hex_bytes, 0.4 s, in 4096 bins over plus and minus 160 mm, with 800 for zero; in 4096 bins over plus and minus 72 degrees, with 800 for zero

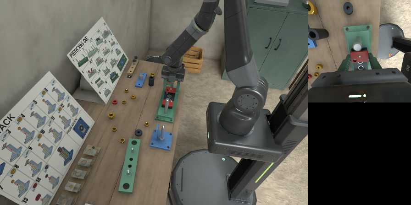R 131 713 833, 0 100 -1, 98 -1 -21, 54. Base. Camera 775, 4 70 71, 100 -6 0

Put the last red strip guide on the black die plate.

8037FE87C80080080099F800800800
